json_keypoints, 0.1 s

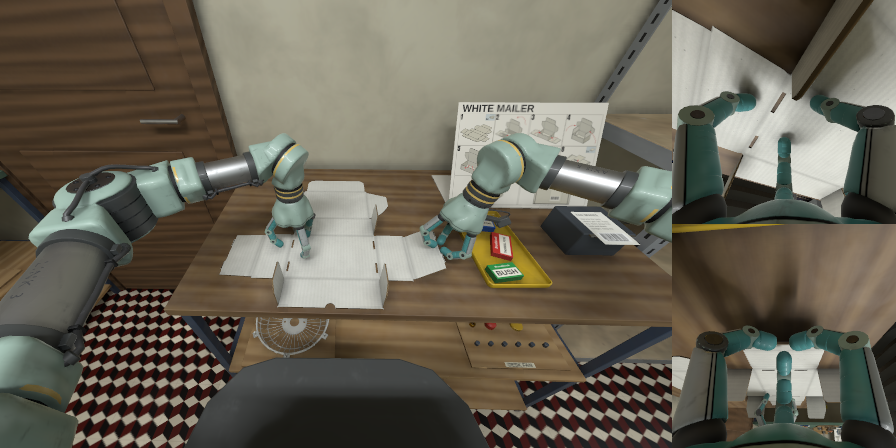R 509 -240 40, 2 25 -97, -85 52 12, 16, tips 0 -18 132, 14 7 131, -12 7 132. L 544 103 14, 0 1 -100, 86 -51 -1, 67, tips 0 41 143, 37 -22 143, -35 -20 143. Base. Head 1 42. Camera 103 -4 474, 75 1 -66, 1 -100 0
{"right": {"points": [505.8, -269.9, 155.9, 523.6, -248.9, 37.8, 493.4, -230.3, 41.9], "thumb": [0.0, -17.6, 132.3], "index": [14.3, 7.0, 131.4], "middle": [-12.0, 7.0, 131.7]}, "left": {"points": [544.6, 101.8, 134.1, 581.6, 80.5, 13.9, 507.0, 124.5, 14.4], "thumb": [0.0, 40.8, 143.1], "index": [37.4, -21.6, 143.4], "middle": [-34.8, -19.6, 143.1]}, "base": [0.0, 0.0, 0.000], "head": [0.011, 0.726]}

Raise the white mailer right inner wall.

{"right": {"points": [507.2, -256.3, 159.1, 516.7, -227.4, 42.6, 499.7, -217.3, 45.4], "thumb": [0.0, -9.5, 128.3], "index": [3.7, 2.4, 125.9], "middle": [-3.3, 1.9, 125.7]}, "left": {"points": [544.1, 102.2, 114.9, 583.2, 79.3, -5.1, 505.1, 125.3, -5.1], "thumb": [0.0, 40.4, 143.2], "index": [34.6, -17.6, 145.2], "middle": [-47.8, -18.1, 146.1]}, "base": [0.0, 0.2, 0.001]}
